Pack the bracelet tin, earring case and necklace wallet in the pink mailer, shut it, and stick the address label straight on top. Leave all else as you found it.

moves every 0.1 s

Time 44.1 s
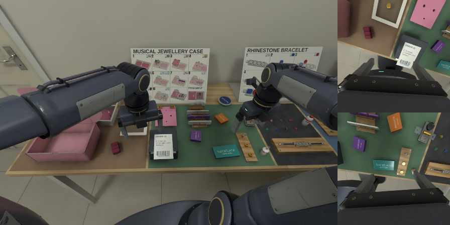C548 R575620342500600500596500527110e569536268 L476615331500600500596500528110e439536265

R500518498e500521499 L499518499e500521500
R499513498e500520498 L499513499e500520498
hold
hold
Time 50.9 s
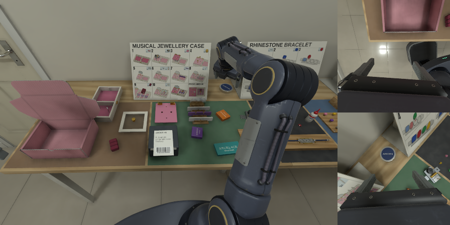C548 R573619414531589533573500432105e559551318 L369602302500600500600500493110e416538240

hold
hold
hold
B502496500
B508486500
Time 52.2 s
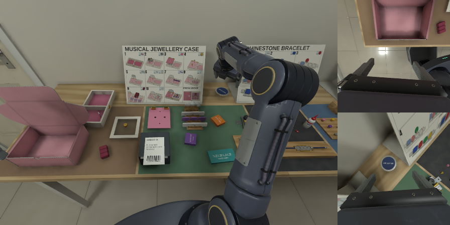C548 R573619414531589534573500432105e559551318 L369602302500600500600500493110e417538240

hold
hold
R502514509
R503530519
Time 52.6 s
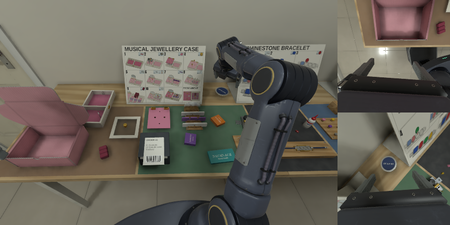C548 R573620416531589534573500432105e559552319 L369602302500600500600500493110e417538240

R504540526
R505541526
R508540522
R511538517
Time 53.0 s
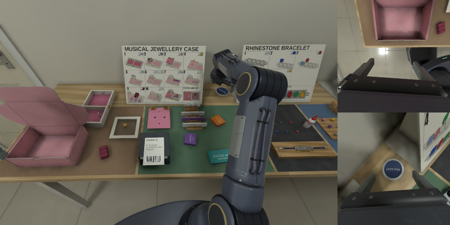C548 R575636425531589533573500432105e557564331 L369602302500600500600500493110e417538239

R511532513
R509524509
R506514504
R502503501
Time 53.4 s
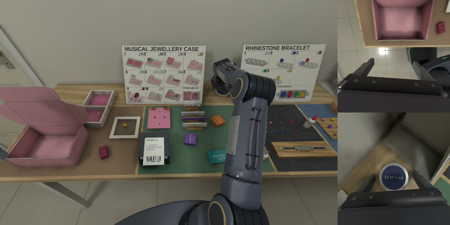C548 R579649430531589533573500432105e558571336 L369602302500600500600500493110e416538239

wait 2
R500499499500500500460
R500499499500500500460
R500499499500500500460
hold
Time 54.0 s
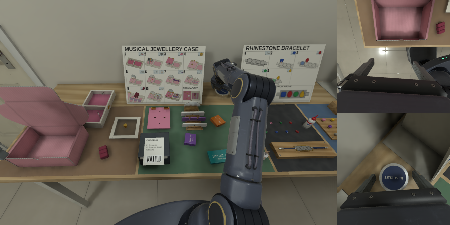C548 R579649431531589533573500432098e558571337 L369602302500600500600500493110e416538239

R500500499500500500460
R500500499500500500460
R500500499500500500490
R500500499500500500490
R500500499500500500490
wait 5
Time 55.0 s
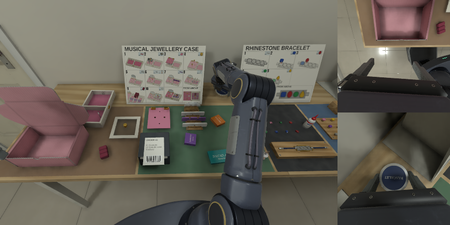C548 R579649431531589533573500432079e558571337 L369602302500600500600500493110e416538240

R500480499
R500460499
R499445499
R497443495500499500500
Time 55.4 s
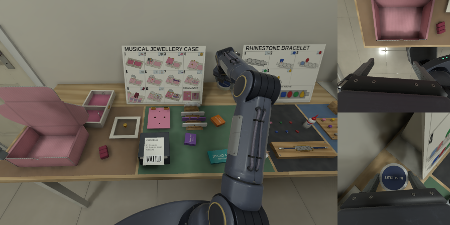C548 R579633430531589533573500432079e558567334 L369602302500600500600500493110e416538239

R484452483500496500500
R469462469500493500500
R458477457500492500500
R452486452500490500500e501465457
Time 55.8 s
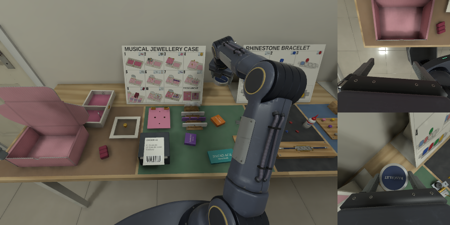C548 R565619417528589537580500440079e557553321 L369602302500600500600500493110e417538240

R448492453499490500500
R446494456499490500500
R443495459499491501500
R440496460500491501500
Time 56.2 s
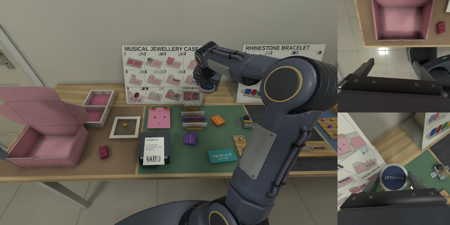C548 R542616399522589540588500452079e556543306 L369601302500600500600500493110e417538240

R440497462500492500500
R440497463500492500500
R440497464499492500500
R439497463499492500500
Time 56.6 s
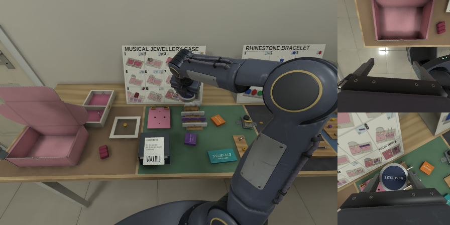C548 R517615383517589542593500462079e553540300 L369601302500600500600500493110e417538240

R439497463500491500500
R439497463500490501500
R440497464499488501500
R440497464499486500500
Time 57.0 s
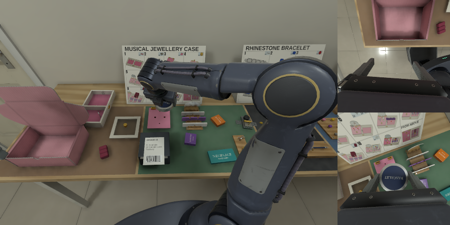C548 R495614370511589544597500475079e547538298 L369602302500600500600500493110e417538240

R438496464500483500500
R439496465500482500500
R438496464500482501500
R438496464500482501500
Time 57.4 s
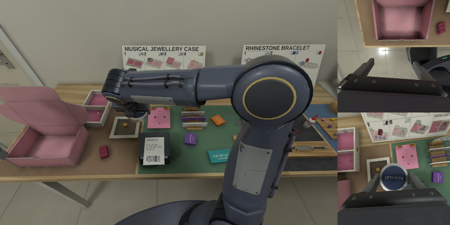C548 R465613353499589545600500503079e537539299 L369602302500600500600500493110e417538240

R438496464500481501500e471505506
R440497465500482500500
R447497468500484500500
R456497473500486501500
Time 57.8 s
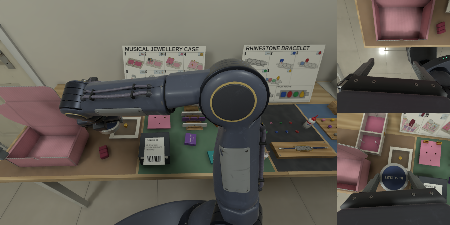C548 R441612339488589544596499527079e525541300 L369602302500600500600500493110e417538240

R474498484500492501500
hold
hold
hold
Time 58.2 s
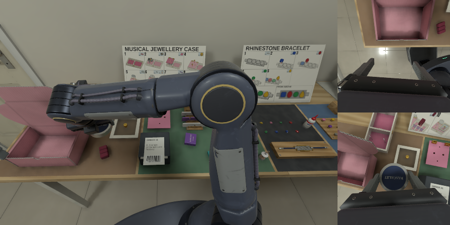C548 R437612337486589543595500531079e521542300 L369602302500600500600500493110e417538240

R501499499
hold
B500502499
B499509496
B497518492
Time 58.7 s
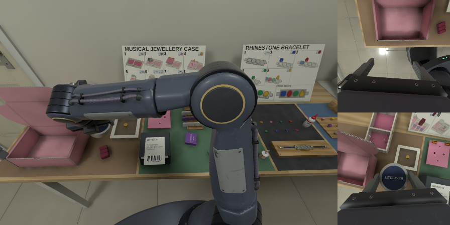C548 R436612336486589543595500531079e521542300 L369602302500600500600500493110e417538240

B496529488
B495538485
B494546481
B493553478
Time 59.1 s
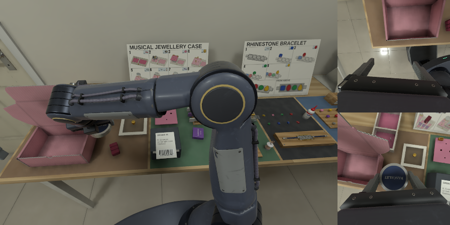C548 R436612336486589543595500531079e522542301 L369602302500600500600500493110e419538240

B492560475
B492564474
B491568472
B491570471
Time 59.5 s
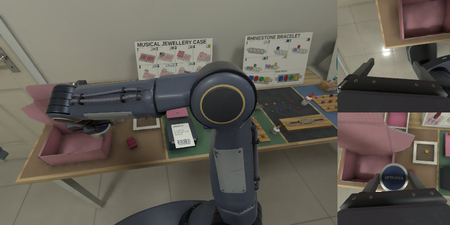C548 R436612336486589543595500531079e523542302 L369602302500600500600500493110e420538241

B491572470
B492569472
B492568472
B492563474
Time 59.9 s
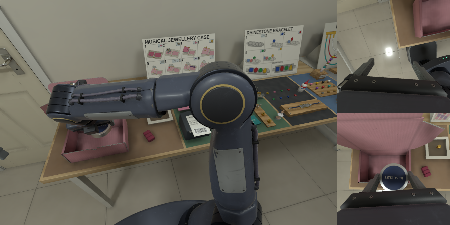C548 R437612337486589543595500531079e523542302 L369602302500600500600500493110e420538241

B492559475
B493552479
B494544482
B495535486
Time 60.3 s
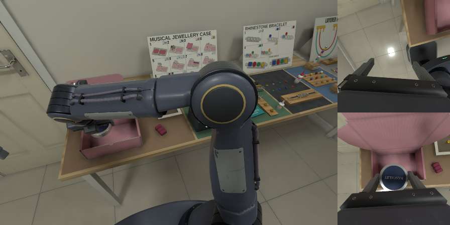C548 R437612337486589543595500531079e523542301 L369602302500600500600500493110e419538241

B497525489
B498516493
hold
hold
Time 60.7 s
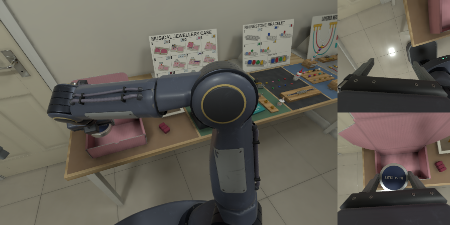C548 R437612337486589543595500531079e521542300 L369602302500600500600500493110e417538240

hold
hold
R499501501
R496512512
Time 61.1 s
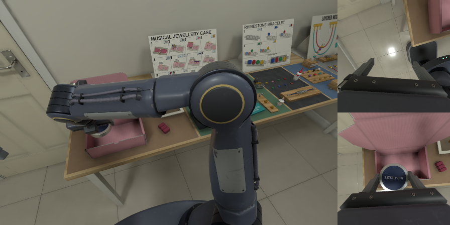C548 R436612337486589543595500531079e520542300 L369602302500600500600500493110e417538240

R492525523
R490536525
R492541521
R496543511
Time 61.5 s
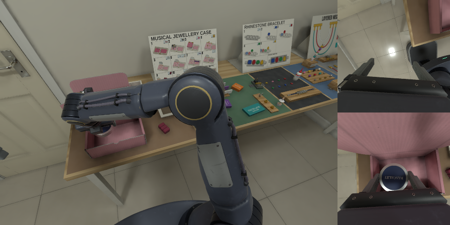C548 R432628347486589543595500531079e513548306 L369602302500600500600500493110e417538240

R500543503
R501540499
R501533499
R501526499
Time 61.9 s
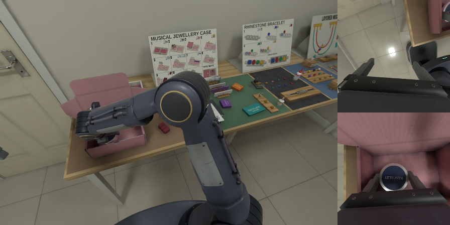C548 R432643347486589543595500531079e507552308 L369602302500600500600500493110e417538240

R501517500
R502508499
R502502499
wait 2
R501499500500500500512
hold
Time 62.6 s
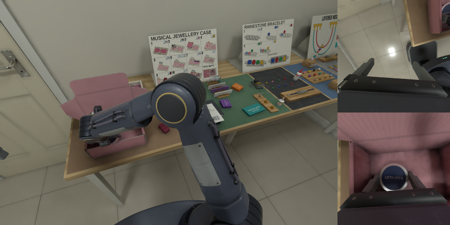C548 R432648347486589543595500531079e505553308 L369602302500600500600500493110e417538240

hold
R501499499
hold
hold
hold
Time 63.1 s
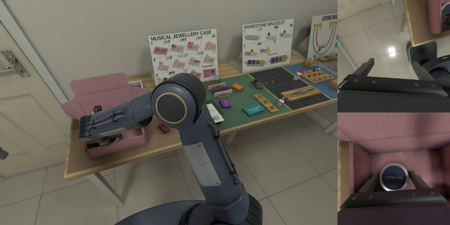C548 R432648347486589543595500531091e505553308 L369602302500600500600500493110e417538240

hold
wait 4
R502480500
R502460500e517490498
R503446500e521487497
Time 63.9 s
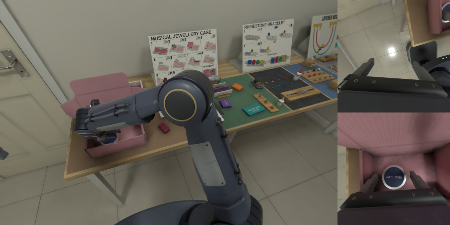C548 R432637347486589543595500531091e509551308 L369602302500600500600500493110e417538240

R507446502e522487496
R525458509
R545473518499500500500
R560489524
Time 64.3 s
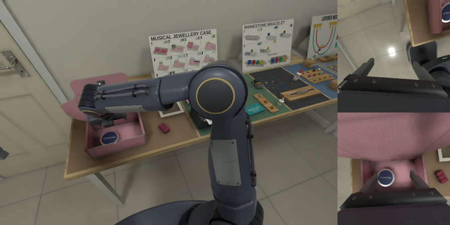C548 R445622353486589542595500531091e522545307 L369602302500600500600500493110e417538240

R564497526499501500500
R565501526
R564501525499500499500 L501499499
R565501525498500499500
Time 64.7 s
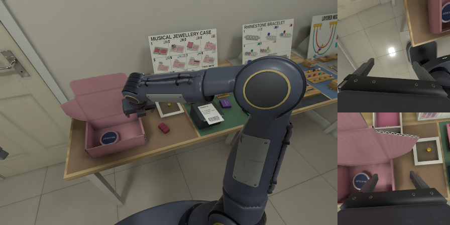C548 R472623364486590541595500531091e541541305 L369602302500600500600500493110e417538240

R565501526
R564501526499501500500
R566501526
R566501526499501499500
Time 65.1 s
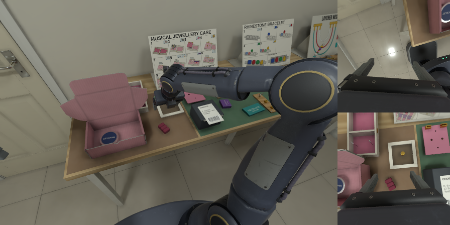C548 R499623375487591540595501530091e556541301 L369602302500600500600500493110e417538240

R564501526498501499500
R565501526496502499500
R566501525494503499500
R566501523491504498500
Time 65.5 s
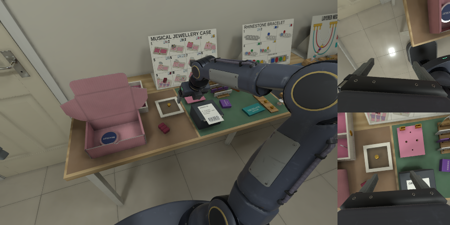C548 R526624387489594534596501527091e564542300 L369602302500600500600500493110e417538240

R567501522487506496500
R566501521483507496500e507519531
R567502520481508496500e507525538
R567505518483507496500
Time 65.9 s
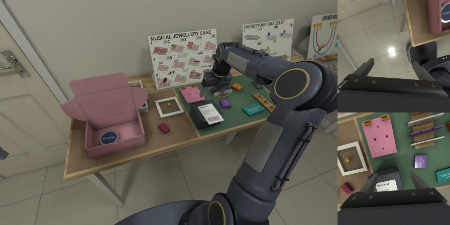C548 R553625396496599510599502517091e567549311 L369602302500600500600500493110e416538240

R565507515488506496500
R559510513492504497500
R548510510496502499500
R527506505
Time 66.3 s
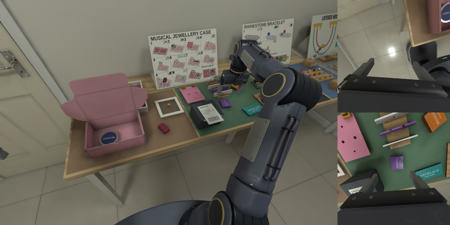C548 R576629401499600500599501512091e570560323 L369602302500600500600500493110e416538239

hold
hold
R499499499500500499500
hold
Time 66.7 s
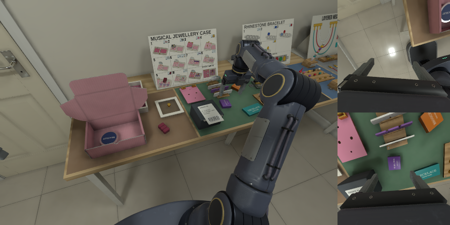C548 R577629401500600500599500512091e571561323 L369602302500600500600500493110e416538240

hold
hold
hold
R499499499
hold
R499499499
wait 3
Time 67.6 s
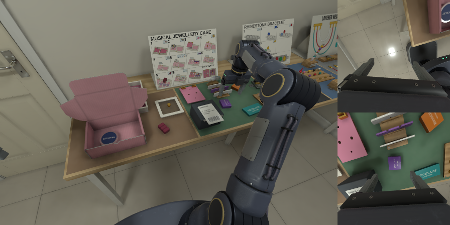C548 R576629401500600500599500512091e571561323 L369602302500600500600500493110e416538240

R501514505500500500488
R502529510
R502538508
R501538503
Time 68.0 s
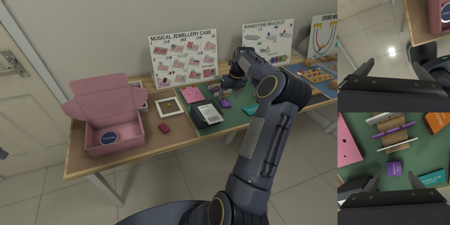C548 R577639404500600499599500512079e571565327 L369602302500600500600500493110e416538239

R500532500
R500524499
R500514499
hold
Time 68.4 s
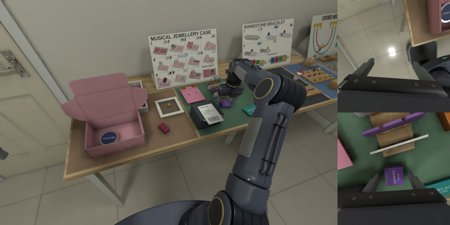C548 R577650404500600500599500512079e572568330 L369602302500600500600500493110e416538239

hold
R500499499
R500499499501500500460
R500499499501500500460
R500499499500500500460
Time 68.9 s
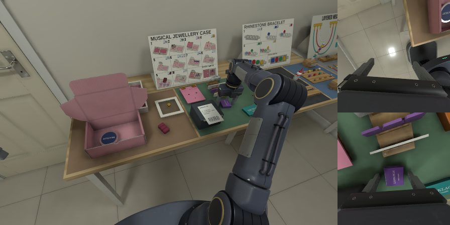C548 R577650404500600500599500512079e572568329 L369602302500600500600500493110e416538239

hold
hold
R500499499500500500460
R500499499500500500460
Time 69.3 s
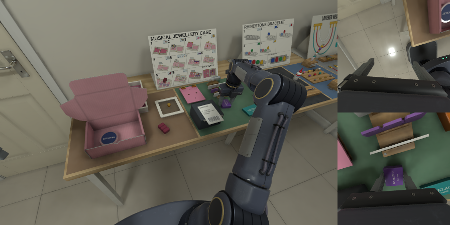C548 R577650404500600500599500512049e572568330 L369602302500600500600500493110e416538240

R500499499500500500490
R500499499500500500490
R500499499500500500490
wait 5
R500480499
R500461499
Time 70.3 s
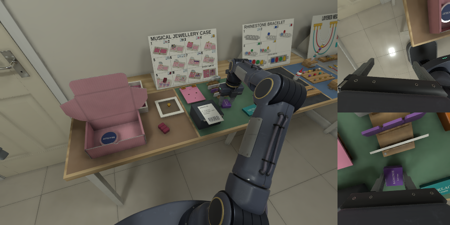C548 R577648404500600500599500512048e571567329 L369602302500600500600500493110e416538239

R499447499
R496447497
R482453491
R465463482
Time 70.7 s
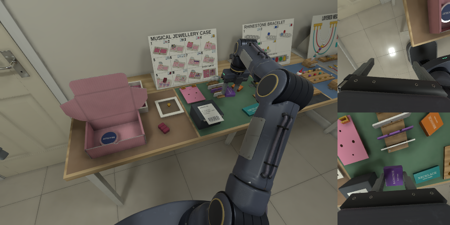C548 R574627403500600500599500512048e569561325 L369602302500600500600500493110e416538239

R450479475500499500500
R442489471
R439495470e491481479
R439496470
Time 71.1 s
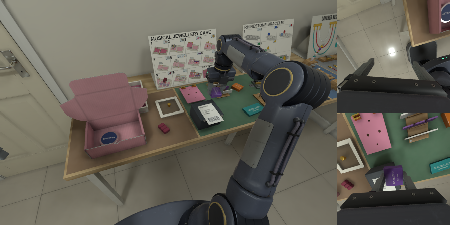C548 R551621392500600500599500513048e564551315 L369602302500600500600500493110e417538240

R439497470500499501500
R438497470500498501500
R439498471500498500500
R438499471499497500500
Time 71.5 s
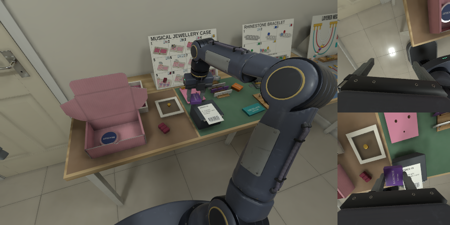C548 R525620380500600501599500515048e559546310 L369602302500600500600500493110e417538240

R439499471
R439499471500497501500
R438500472500497501500
R437501474500496500500
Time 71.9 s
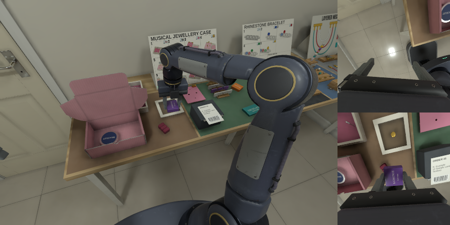C548 R499620368500600500598500519048e550545310 L369602302500600500600500493110e417538240

R438503476500496500500
R437504476500495501500
R437505477500494501500
R438505479500494501500
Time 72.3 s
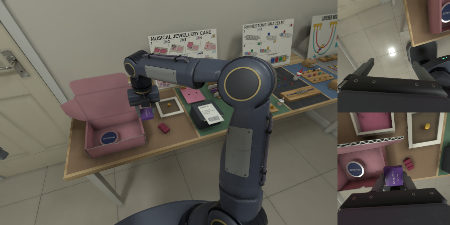C548 R472622358500600500597500526048e536547314 L369602302500600500600500493110e417538240

R445505482500495500500e463513510
R456504485500496500500
R475502491
R492500496
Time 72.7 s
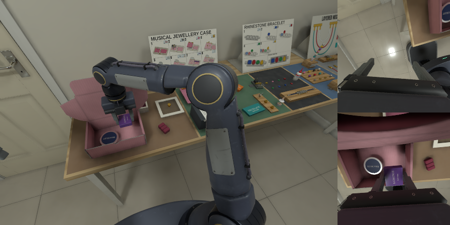C548 R454624351501600500595499531048e523552317 L369602302500600500600500493110e417538240

hold
R503499499500500501500
hold
R501499500
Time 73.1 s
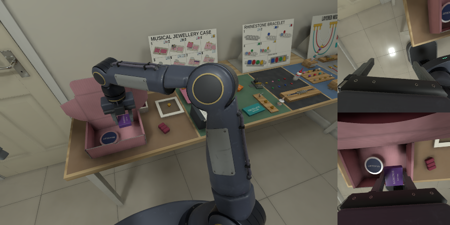C548 R454624351500600500595500531048e523551317 L369602302500600500600500493110e417538240

hold
hold
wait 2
R502499499
R503499499
